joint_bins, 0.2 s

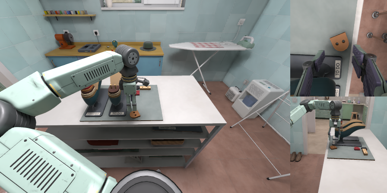R joints -74 111 74 116 64 95 39, 623 78 959, 0 0 -100, -100 -9 0, 60. Torso joints 605. Camera 241 2 1342, 75 2 -66, 2 -100 0

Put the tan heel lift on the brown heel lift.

129 126 134 133 132 122 96 128 128
